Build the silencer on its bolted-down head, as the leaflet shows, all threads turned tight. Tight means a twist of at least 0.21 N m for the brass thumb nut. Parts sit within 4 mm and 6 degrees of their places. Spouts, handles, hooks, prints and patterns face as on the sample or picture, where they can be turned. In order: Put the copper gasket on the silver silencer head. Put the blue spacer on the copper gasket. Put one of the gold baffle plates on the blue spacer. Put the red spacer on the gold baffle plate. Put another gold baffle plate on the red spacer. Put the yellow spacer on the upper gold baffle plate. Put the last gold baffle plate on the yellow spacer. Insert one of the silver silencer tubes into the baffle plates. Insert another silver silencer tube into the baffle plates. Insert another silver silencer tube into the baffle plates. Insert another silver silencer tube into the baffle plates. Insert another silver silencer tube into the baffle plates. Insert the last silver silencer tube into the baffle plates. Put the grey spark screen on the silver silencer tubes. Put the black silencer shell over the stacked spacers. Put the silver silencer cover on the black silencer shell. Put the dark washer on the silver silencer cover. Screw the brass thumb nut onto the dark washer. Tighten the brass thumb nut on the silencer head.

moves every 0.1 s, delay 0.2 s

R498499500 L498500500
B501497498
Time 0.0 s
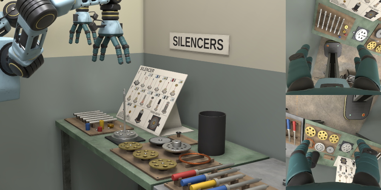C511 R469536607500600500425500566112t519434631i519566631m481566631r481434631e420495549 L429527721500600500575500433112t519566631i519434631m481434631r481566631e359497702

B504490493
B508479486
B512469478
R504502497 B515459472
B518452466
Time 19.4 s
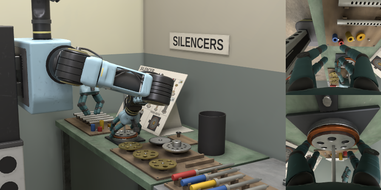C511 R476619673473577558410500457108t518438631i519562631m481547635r481453635e509557569 L442603695513596476587501550029t519523631i519477631m481477631r481522631e360538715

Ri499484504
Ri499484503
Ri498484503
Ri498484503
Ri498485503
Ri498485504
Ri498485504 L500500498
Ri498484504
Rt501508502i498484503
Ri498484503
Ri498484503
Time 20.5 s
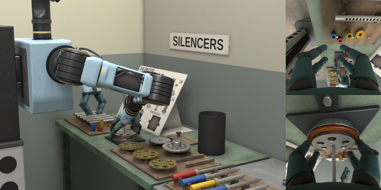C511 R476618673473577558410500457108t518438631i519562631m481547635r481453635e509557568 L443603695513596476587501550029t519523631i519477631m481477631r481522631e361538715

Ri498485504
Ri498485504
Ri498485504 L500499499499498500500
Ri498484503 L500499499498496499500
Ri498484503 L500500500496488497500
Ri498484503 L500502502493476494500
Ri498485504 L500504503490467491500
Ri498485504 L500507504488463487500
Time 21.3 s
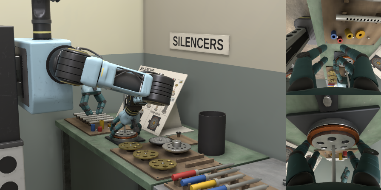C511 R476618673473577558410500457108t519438631i519562631m481547635r481453635e509557568 L443604695519595474580501560029t519523631i519477631m481477631r481522631e358538714

Ri498485504 L499513503487469485500
Ri498484503 L497522502487479483500
Ri498485503 L496527502489488483500
Ri498485503 L496528502492494485500
Ri499485503 L497523502495498490500
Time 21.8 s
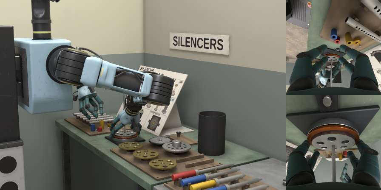C511 R476618673473577558410500457108t519438631i519562632m481547635r481453635e509557568 L444609696545584471553501585029t519523631i519477631m481477631r481522631e346537707

Ri499485503 L498515500
Rt500509503i499485504 L500508499
Ri499485504 L500503499
Ri499485504
Ri499484503
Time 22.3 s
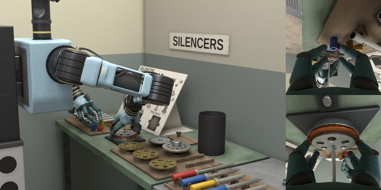C511 R476618673473577558410500457108t519438631i519562631m481547635r481453635e509557568 L443616697555577467550501586029t519523631i519477631m481477631r481522631e346538707

Ri499484503
Ri499484503
Rt500507502i499489503 Lt500494499i500504500m500504500r500496500
Rt500502501i500496501 L500500499t500494499
Rt500499500i500501500m500501500r500499500 Lt500495500i500504500m500504500
Rt500498500i500502500m500504500r500496500 Lt500496500i500504500m500504500r500496500
L499500498t500496500i500504500m500504500r500496500
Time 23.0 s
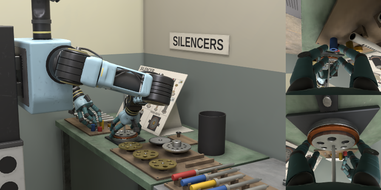C511 R476619673473577558410500457110t519437631i519563631m481547635r481453635e509557568 L443617697555577467550501586021t519518631i519481631m481481631r481519631e346538707

Rm500503501r500497501 Lt500495500i500504500m500504500r500496500
R499499498 Lt500501500i500499500m500504500r500496500
R500496496m500502500r500498500 Lm500504500r500496500
R502492493t500499500i500501500m500508498r500492498 Lm500504501r500496501
R506483485500501500500 Lt500499500i500502500m500501500r500499500
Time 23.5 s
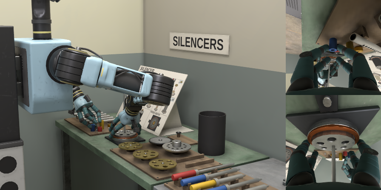C511 R476618673473577558410500457112t519435631i519565631m481551636r481448636e509557568 L443617697555577467550501586019t519516631i519482631m481486631r481514631e346538707

R509474475499502500500m500509498r500491498 Lt500495499i500507498m500504498r500496498
R510471462494504498500m500508498r500493498 L500499499t500496500i500504500m500502500r500498500
R510473452489507496500m500506498r500494498 Lt500499500i500502500m500502500r500499500
R509479443484510494500m500505498r500495498 L500497499t500497499i500506498m500505499r500495499
R509484438480513493500 L500493499t500493497i500512495m500510496r500490496
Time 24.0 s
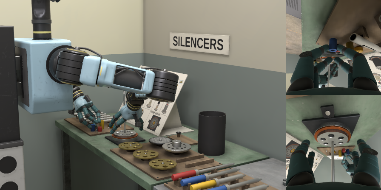C511 R480609660478581554407500462112t519434631i519566631m481563633r481437633e513551559 L443617697555577467550501586017t519515631i519482631m481490631r481510631e346538707

R509487435477514493500e505469476 L502483499
R508488434475515493500 L506472499t500492497i500512495m500508496r500492496
R508490435475515495500 L517459498i500512496m500507497r500493497
R508494439476514496500 L529450497
R506503451481511497500 L539445496
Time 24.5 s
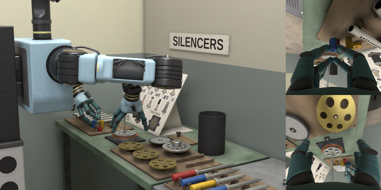C511 R484604633495596529402500482112t519434631i519566631m481565632r481435632e515539548 L446607697555577467550501586014t519514631i519484631m481494629r481506629e345537706

R505512465486507498500 L546442495500501499500
R502514480492504499500 L549441495
R501512490 L549440495500501499500
R500507496 L547441492
Re501502501 L543442487500501499500e545489517
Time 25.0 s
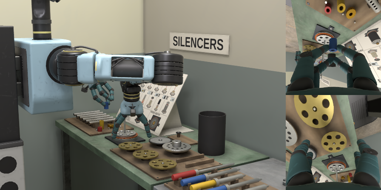C511 R486608622499599514400500491112t519434631i519566631m481565632r481435632e514538544 L465583695554577467551501586015t519514631i519484631m481494629r481506629e357537713

L532446474e538488512
L520451460500502499500e530486508
L509459448e525487505
L505466443e525486504
L507480449500501500500e526488504
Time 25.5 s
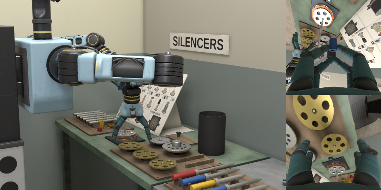C511 R486609622499599514400500491112t519434631i519566631m481565632r481435632e514539544 L476564684554577466553500585015t519514631i519484631m481494629r481506629e372532719

L511492459
L511501474
L508504485
L504503493
hold
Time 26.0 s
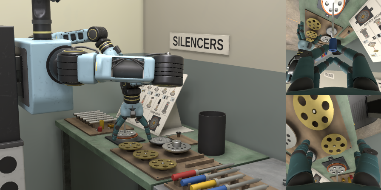C511 R486609622499599514400500491112t519434631i519566631m481565632r481435632e514539544 L480561669554577466553500585015t519514631i519484631m481494629r481506629e381529720

hold
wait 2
R499502499t500505500i500495500m500496500r500504500 L499501499
R498506500 L499502500
R497515500i500495500 L499506500
R497524500t500500499i500498501m500499500r500501500e500508506 L499510500
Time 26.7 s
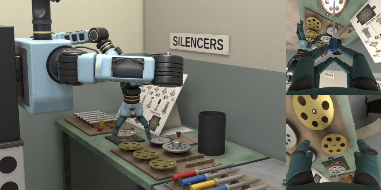C511 R486609622499599514400500491110t519437632i519564631m481564632r481437632e514539544 L480561668554577466553500585015t519514631i519484631m481494629r481506629e382529720

R497529500t500504501i500493502m500493502r500507502 L499518499
R498529499t500501500i500498500m500499500r500501500 L499526499
R499521499t500505501i500492501m500493501r500507501 L499539499
R499512499t500499499i500503498m500502498r500498498 L499549499
R499505499t500502500i500498500m500498500r500502500 L499556499
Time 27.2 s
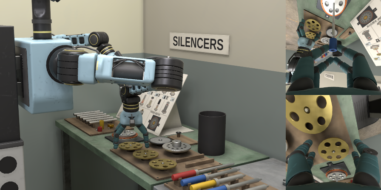C511 R486619622499599514400500491100t519441632i519557632m481559632r481442633e514543546 L480568669554577466553500585015t519514631i519484631m481494629r481506629e381531720

Rt500497499i500505499m500503499r500496499 L498560499
L498561499e505514501
L498560499
L498557499
L498551499
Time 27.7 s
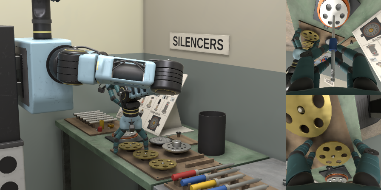C511 R485621622499599514400500491103t519440631i519560631m481559632r481440632e514544546 L480594669554577465554501584015t519514631i519484631m481494629r481506629e383538720

L499540499
L499528499
L499516499500500500500
L499509499
hold
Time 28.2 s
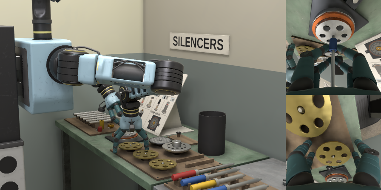C511 R485621622499599514400500491104t519440631i519560631m481559632r481440632e514544546 L480610669554577465554501584014t519515631i519484631m481494629r481506629e386543720

hold
hold
R500500500t500506500i500495499m500495499r500505499 Lt500494498i500509497m500505498r500495498
R500501500t500512500i500489499m500489499r500511499 Lt500498499i500503499m500502499r500498499
Rt500512500i500489500m500489500r500511500 Lt500501500i500499500m500499500r500501500
Rt500501500i500498500m500499500r500501500 Lt500503500i500497500m500497500r500503500
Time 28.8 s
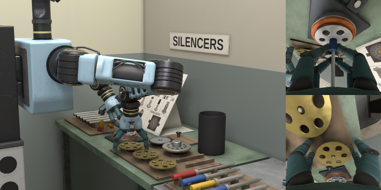C511 R486621622499599514400500491094t519445631i519556631m481555631r481444631e514544547 L480611669554577465554501584015t519515631i519484631m481494629r481506629e386543720

Rt500501501i500496502m500495502r500505502 Lt500505500i500495500m500495500r500505500
Rt500504501i500491502m500488502r500511502 L499499500t500510500i500490500m500486501r500514501
Rt500508501i500488502m500485502r500514502 L498497500t500507500i500494500m500486501r500514501
Rm500486501 L495493502t500503500i500497500m500488501r500512501
Ri500494500r500513501 L488483506
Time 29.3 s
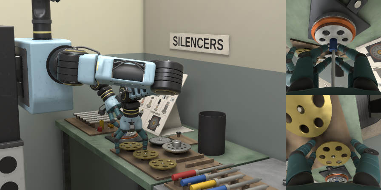C511 R486621622499599514400500491075t519454632i519545633m481552632r481447632e514544547 L480611669554577465554501584032t519524631i519476631m481483630r481517630e386543720

L481473511
L474466516501501501500
L471465519502502502500
R499498499 L471472521505505506500
R499494499 L472482522507508511500
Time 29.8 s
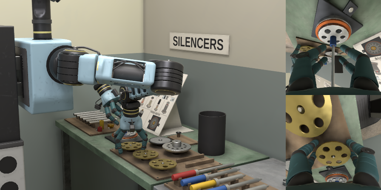C511 R486621622499599514400500491066t519457632i519539633m481551632r481447632e514544547 L474603673554577466554500584032t519524631i519475631m481477631r481523631e374540719

R499483501 L474492523511511515500
R499470503 L475499524513512518500
R498455510500501500500 L475502524515513519500
R497444517501503500500 L474504524516513519500
R495437525501504500500e500471521 L475506524516513518500e509499502
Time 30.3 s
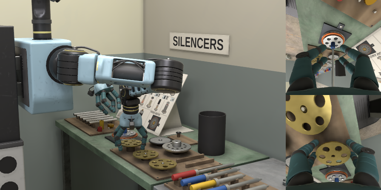C511 R485615623499599514400500491066t519457632i519539633m481551632r481447632e514541547 L462597683536589471564500577032t519524631i519475631m481476631r481524631e370537718

R493435531501504500500e499469526 L477508522516512516500e513496504
R492436538501505500500 L482514517513509512500e512498503
R491438543501506500500 L488519511509506508500e511499503
R490441548502507500500 L493518505505504505500
R489444550502506500500 L496514502
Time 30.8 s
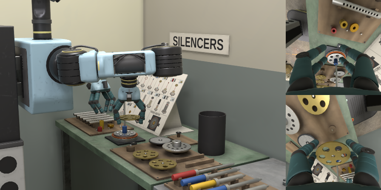C511 R483590635500599515400500497066t519457632i519539633m481551632r481447632e514529558 L453601692512598486575500566032t519524631i519475631m481476631r481524631e373536719

R489452550502506500500 L498507500
R489462549502505500500
R491480545
R493494539502502500500
R495503527
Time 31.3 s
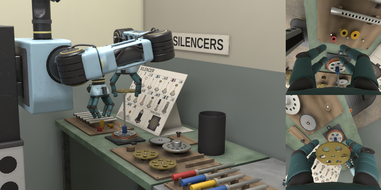C511 R479570657501599516400500506066t519457632i519539633m481551632r481447632e507521577 L452606693508599489577501564032t519524631i519475631m481476631r481524631e375537719

R497504516
R499503507
hold
hold
hold
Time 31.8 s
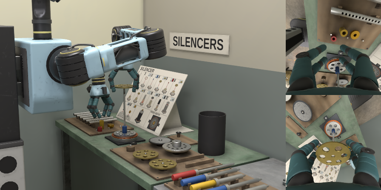C511 R477571665501599517400500507066t519457632i519539633m481551632r481447632e504521584 L452606693508599489577501564032t519524631i519475631m481476631r481524631e375537719

R499500498 L500502499i500501500
R499501498 L500507499t500496499i500506499m500506499r500495499
R499505498 L500518498t500500501i500501500m500500501r500501500
R499509498501500500500 L500529498t500497499i500505499m500505499r500495499
R499515498503501500500 L500534498t500501501i500499501m500499501r500501501
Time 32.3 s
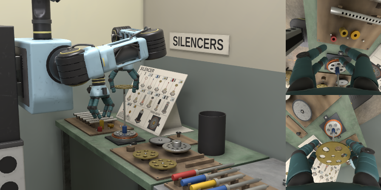C511 R477571665501599517400500507066t519457632i519539633m481551632r481447632e504522584 L452608693508599489577501564027t519522631i519478631m481479631r481522630e375537719

R499520498505501499500 L499533499i500499500m500499500
R500528497510500499500 L499523499501499499500
R500536497514500499500 L499514498i500499500
R500543497516500499500
R499548497514500499500
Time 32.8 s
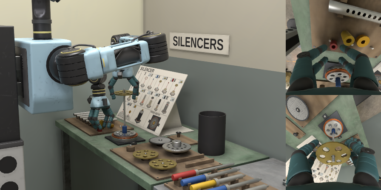C511 R477583665502596528400500507066t519457632i519539633m481552632r481448632e507526580 L452620693509599489576500565029t519523632i519478631m481478631r481522631e378540720

R499552497510500499500
R499554498
R499553498503500500500
R499548498e498523503
R499538498e498516503
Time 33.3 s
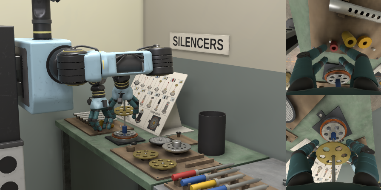C511 R477602665503592538400500507066t519457632i519539633m481552632r481448632e509537576 L452620693509599489576500565029t519523632i519478631m481478631r481523631e378540720

R499527498
R500516498
R500508498
hold
hold
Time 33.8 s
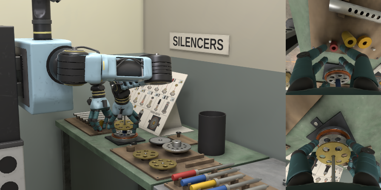C511 R477614665503592539400500507066t519457632i519539633m481552632r481448632e509542577 L452620693509599489576500565029t519523632i519478631m481478631r481523631e378541720

hold
Rm500487501 L500500499t500494500i500505500m500505500r500495500
Rt500496500i500505500m500492501r500508501 L500501499
Rt500488500i500515500m500502501r500498501 Lt500494499i500505500r500495500
Rt500483499i500521499m500508500r500492500 Lt500494499i500505500m500505500r500495500
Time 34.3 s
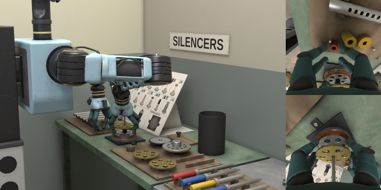C511 R477614665503592539400500507067t519456632i519539633m481552632r481448632e509543577 L452621693509599489576500565022t519519632i519480631m481480631r481520631e378541720

Ri500518498m500509499r500491499 Lt500494500i500505500m500505500r500495500
Lt500499500i500501500r500495500
Rr500497499 Lt500501500i500500499m500505500r500495500
Rm500501500 Lt500497499i500503499m500501500r500498499
Lt500493498i500508498m500505498r500495498
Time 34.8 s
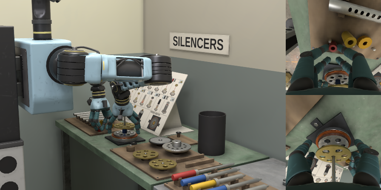C511 R477614665503592539400500507104t519439631i519560631m481561631r481439631e509543577 L452621693509599489576500565017t519516632i519482632m481487631r481513631e378541720

Lt500490497i500513496m500509496r500491496
R499497499 Li500514495m500509496r500491496
R499493498 Lt500491497
R499484492 L499497499i500514495
R499476485 L500493499
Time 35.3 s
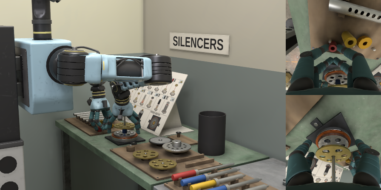C511 R477613665503592539400500507105t519439631i519561631m481561631r481439631e509542577 L452621693509599489576500565014t519513631i519483631m481493628r481506628e378541720

R498473472 L501482498t500492497
R498475460 L502470496
R501480449498499500500 L506455493e502487501
R506485443497498500500 L510444488
R515491437494496501500 L515436485
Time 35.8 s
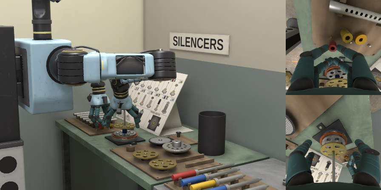C511 R477604654503592539400500507105t519439631i519561631m481561631r481439631e512537567 L453613692509599489576500565014t519513631i519483631m481493628r481506628e377539720

R522496434492495501500e504489438 L519432481
R528499431490494501500e500489434 L523432478
R531500430489494500500 L527434474
R532501429489494500500 L532437469
R532502430489494500500 L535441466e551473493
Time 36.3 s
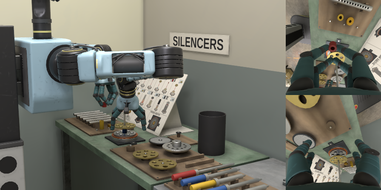C511 R486602627501595530400500501105t519439631i519561631m481561631r481439631e514533541 L461586685509599490576500565014t519513631i519483631m481493628r481506628e385531720

R531503433489494500500 L537446464e554471488
R528506438490494500500 L536454464e551473485
R521512452492495500500 L533469467e545480484
R514518467494497500500 L528485472e537488486
R507517483 L520497481
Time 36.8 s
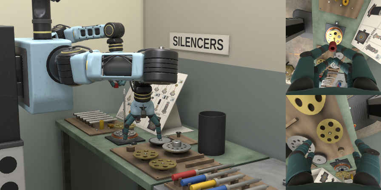C511 R499604600499599517400500492105t519439631i519561631m481561631r481439631e506533517 L477564670508599490576500565014t519513631i519483631m481493628r481506628e405520716

R503512493 L512502489
R500507498
hold
hold
hold
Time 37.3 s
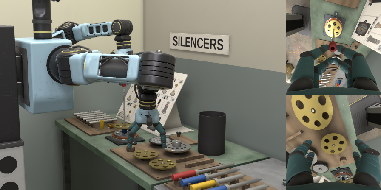C511 R500609597498599514400500491105t519439631i519561631m481561631r481439631e505535515 L481565666509599490576500565014t519513631i519483631m481493628r481506628e412519713

L499500500
R499499500
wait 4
R499500501 L498500500
hold
hold
hold
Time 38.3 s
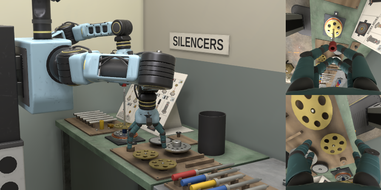C511 R500609597499599514400500491105t519439631i519561631m481561631r481439631e505535515 L481565666509599490576500565014t519513631i519483631m481493628r481506628e412519713

hold
R498501500t500502500i500496501m500496501r500505501 L499500501
R498505500t500506501i500490502m500490502r500511502 L499501501
R498515500t500500499i500499500m500499500r500501500 L500505501
R498524500t500498499i500502499m500502499r500497499 L500509501
R498529500 L499513501499500499500
